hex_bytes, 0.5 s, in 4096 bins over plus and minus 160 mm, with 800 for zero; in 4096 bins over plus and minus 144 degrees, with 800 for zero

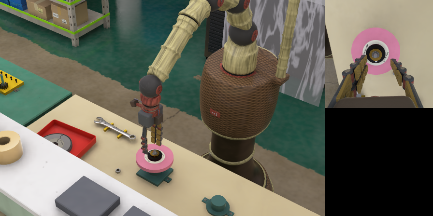R -43 1272 1383, -1 100 -1, -59 -2 -81, 58. Camera 1431, 0 62 79, 100 0 0

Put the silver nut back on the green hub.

402AA59668037FE82CC04
